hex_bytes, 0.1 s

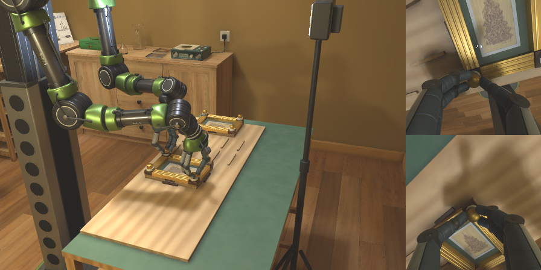R -39 683 1142, -7 100 -4, -81 -8 -58, 12, tips 0 -17 144, 12 12 145, -12 13 146. L -151 684 1326, 6 100 5, -73 7 -68, 13, tips 0 18 145, 12 -12 145, -12 -13 145. Camera 1572, -1 43 90, 100 1 0

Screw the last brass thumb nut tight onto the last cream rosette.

8048018018048007A9E978007CD80C80082080680082C80C8068048007FC8077B0E8C80082D80D8007EE8018007E6807
